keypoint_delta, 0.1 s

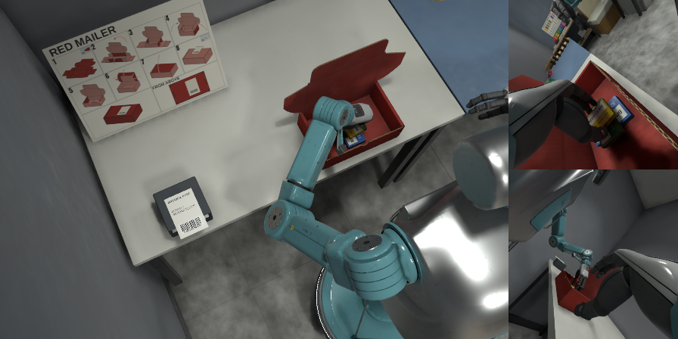R 587 1204 596, -76 64 -11, -64 -77 -10, 68, tips 15 5 124, 21 88 125, 4 88 125. L 270 1289 601, -7 98 16, -91 0 -42, 44, tips 15 -19 124, 20 -84 127, 4 -71 126. Base. Camera 2122, 0 94 34, 100 0 0

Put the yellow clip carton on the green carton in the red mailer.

R500500500503503500497496499t500499500i500500500m500500500 L500504501514500506486500493t498483496m501516494 B500500500
